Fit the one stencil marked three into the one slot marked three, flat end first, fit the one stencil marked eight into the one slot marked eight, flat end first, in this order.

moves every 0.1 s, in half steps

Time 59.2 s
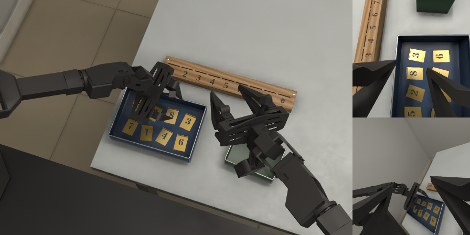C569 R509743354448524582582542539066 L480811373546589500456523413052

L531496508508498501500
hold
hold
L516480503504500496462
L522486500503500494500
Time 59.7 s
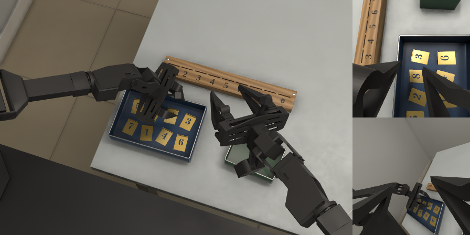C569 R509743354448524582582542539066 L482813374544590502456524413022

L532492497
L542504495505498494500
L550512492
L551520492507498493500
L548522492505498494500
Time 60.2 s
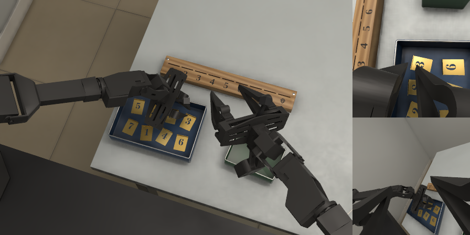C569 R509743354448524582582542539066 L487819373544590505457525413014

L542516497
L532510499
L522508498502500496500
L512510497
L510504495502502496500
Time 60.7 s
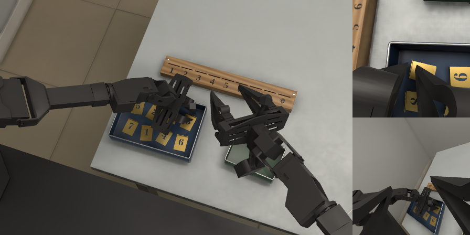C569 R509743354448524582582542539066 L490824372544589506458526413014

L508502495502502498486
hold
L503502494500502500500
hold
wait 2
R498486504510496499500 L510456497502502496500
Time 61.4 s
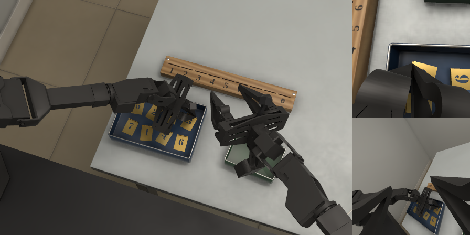C569 R509743353448524582582542539066 L491825372545589506458526413000

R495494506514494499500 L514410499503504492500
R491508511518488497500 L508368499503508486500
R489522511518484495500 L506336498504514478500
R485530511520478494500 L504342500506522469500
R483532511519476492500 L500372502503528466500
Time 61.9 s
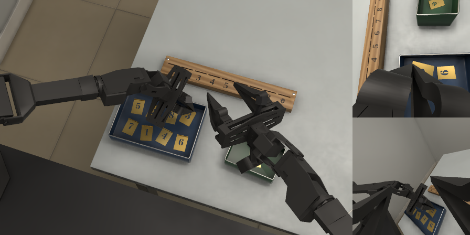C569 R506747355441517579579535551066 L490808370551586502451530418000

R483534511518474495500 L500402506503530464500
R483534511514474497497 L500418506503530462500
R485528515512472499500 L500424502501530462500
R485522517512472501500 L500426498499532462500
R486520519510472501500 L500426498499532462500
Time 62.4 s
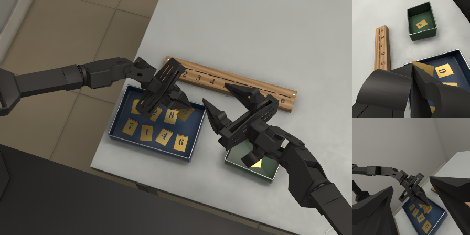C569 R503756357428515568569528567063 L489801370566574487439542433000

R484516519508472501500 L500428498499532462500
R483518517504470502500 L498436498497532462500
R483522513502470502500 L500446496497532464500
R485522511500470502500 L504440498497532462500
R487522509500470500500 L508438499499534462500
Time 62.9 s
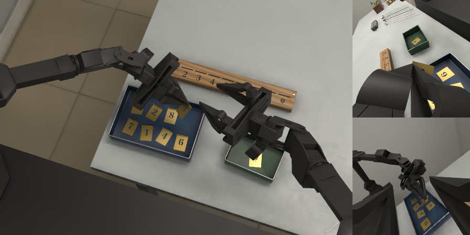C569 R500764359416516552554529579063 L489794368575559469435556448000

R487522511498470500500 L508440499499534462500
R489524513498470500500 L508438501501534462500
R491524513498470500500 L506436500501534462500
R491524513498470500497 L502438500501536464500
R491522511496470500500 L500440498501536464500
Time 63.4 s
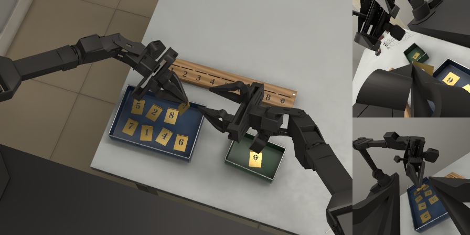C569 R497773360408519533538533587060 L489787366575542450438570465000

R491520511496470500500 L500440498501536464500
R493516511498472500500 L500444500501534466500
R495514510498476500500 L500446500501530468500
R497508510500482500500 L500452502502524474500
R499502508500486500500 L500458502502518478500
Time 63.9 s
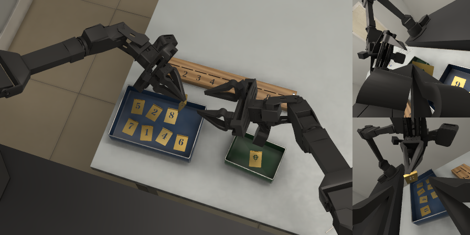C569 R496780361404521516523537590060 L488781365569530434445580478000

R499492508 L502464504501510484500
hold
hold
hold
R489482507506498505497
R476484506507494507493
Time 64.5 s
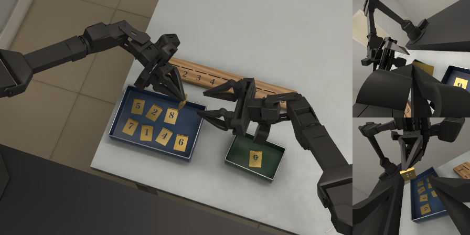C569 R496781361403522513521537590059 L487781365568527432446582479000

R462486507509490507500
R452486506511488507495
R449484508511488507500
R449482512
R457476514
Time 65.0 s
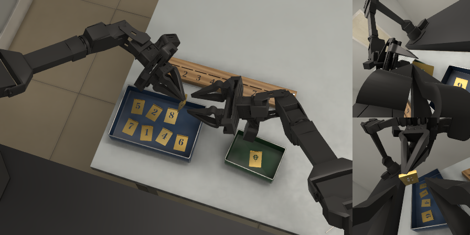C569 R488782362402519507514535592048 L487781365568527432446582479000

R465474513
hold
R487476509504500504497
R493478507504500504497
hold
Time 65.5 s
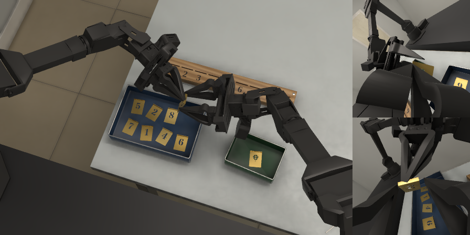C569 R485782362402519507513535593045 L487781365568527432446582479000

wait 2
R495476506504500504460
R495476506504500504460
R495476506504500504490
R495478506504500502490
R494478504504500502490
hold
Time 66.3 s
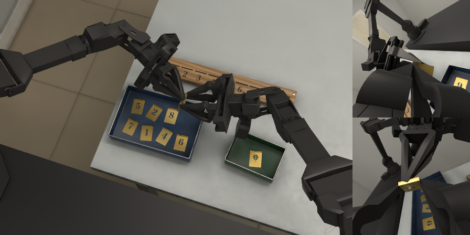C569 R485782363402519507513535593029 L487781365568527432446582479000

hold
R496476504504500504500
hold
hold
L502474506503500494516
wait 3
L502472506
hold
hold
L479458510
L453444514502498496506
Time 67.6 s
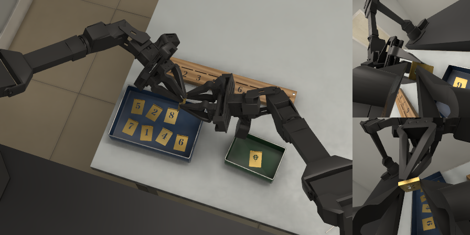C569 R485782363402519507513535593029 L487781365568527431446582479016

L429444520496490504500
R496476504504502504500 L418446525491480513504
R501470508506510503500 L421462521486474521500
R503464514506520503500 L429474512484470523504
R508460519508532501500 L434480505482470526500
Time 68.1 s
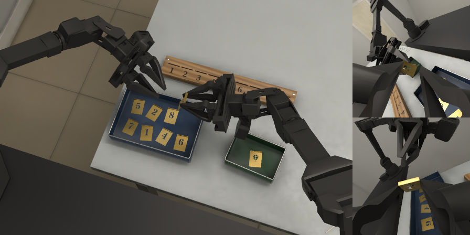C569 R485782364402519509515535592029 L475778368571530436440573468029

R510452525510542499500 L438482503482470526504
R512456529510546497500 L438484505482470526500
R515460531508548495500 L436488507484470525504
R517464533507550491500 L436490507484470525500
R519464535505550490500 L436492505482470528503
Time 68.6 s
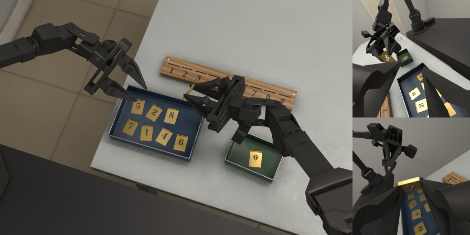C569 R488781370411523539545531584029 L461781369576538447435551444037

R517462539505550490500 L436492505482470528500
R516460543501548490500 L436492505482470528504
R512472543495546488500 L436492505484470527500
R511486541489544487500 L436492505484470527504
R508490544487544487500 L438492503482472528500
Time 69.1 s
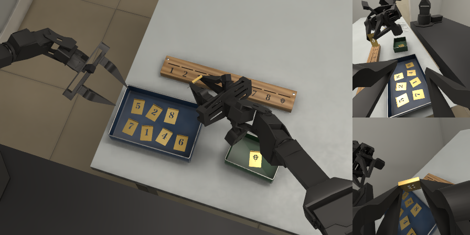C569 R492784378432535564573528563029 L449783369576548455439526425048

R506488546485544487500 L440494503482472526503
R504492548485544487500 L442494505484474525500
R504500550485542485500 L448494504488476523500
R502506548487544487500 L456492506491480517500
R500508546487546489500 L466490503495484512500
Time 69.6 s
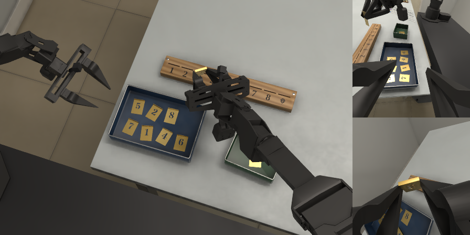C569 R494788386458551575591525534029 L438785369573556461450505413051

R500502552491548491500
R498502552491546491500 L490486503500494502500
R496508550489544493500
R496512548487544493500
R494516549484542495500
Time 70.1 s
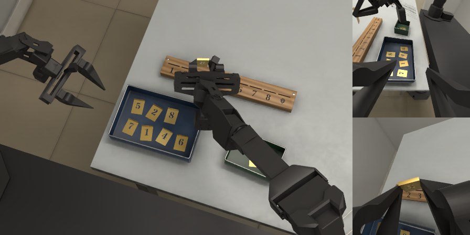C569 R495794395487561578598519502029 L436786369572559463453501412051

R492518547480542500500
R492518545476538506500
R495518541477532510500
R495510537481524510500
R498502530487518509500
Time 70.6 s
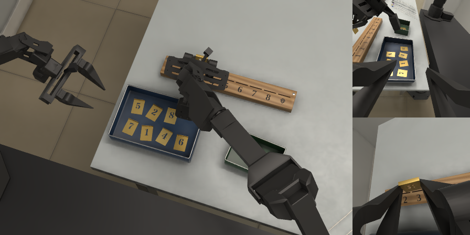C569 R494803402505574567596516475029 L436786369572559463453501412051

R500490524495512508500
hold
hold
hold
R495482516506502505500
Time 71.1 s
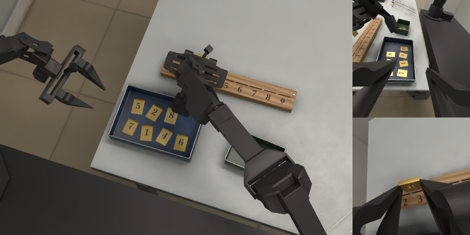C569 R495806404507577563594517469029 L436786369572559463453501411051

R494496521507502507500
R498516520
R501524516504502506500
R505514514
hold
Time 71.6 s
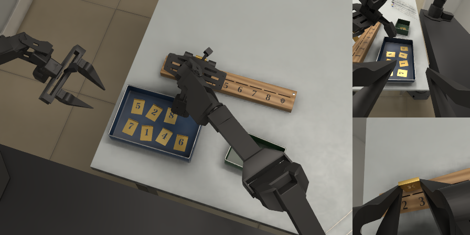C569 R494812406506577563593519469029 L436786369572559463453501411051

hold
hold
R500482500
R498480494506500502500
R494466495508500503500
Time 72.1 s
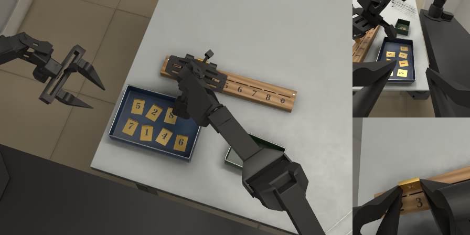C569 R495815405507577563593518468029 L436786369572559463453501411051

R488446497510498505500
R486446495
hold
R484446497
R486446497
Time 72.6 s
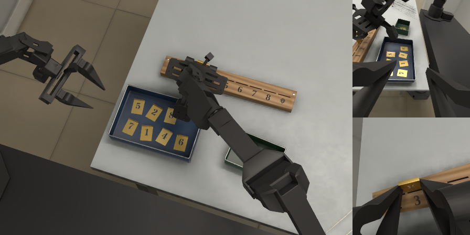C569 R495814404507577564593518469029 L435786369572559463453501411051

R484446497
R486444497509498507500
R484446495
hold
R482448495
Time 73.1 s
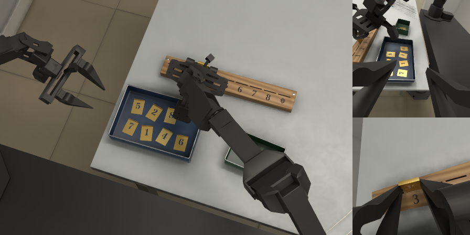C569 R495814403506577564593519468029 L435786369572559463453501411051

hold
hold
hold
R488466505508500503500
R493480507
R493480511
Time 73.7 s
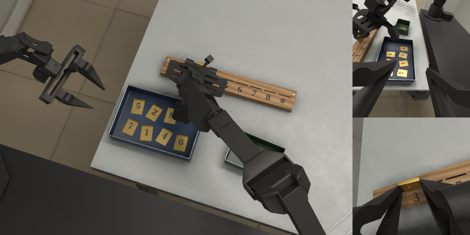C569 R494814403506576564593519468029 L435786369572559463453501411051

R495480514504500502500
R497482514
R499480516
R499480516
R499482516
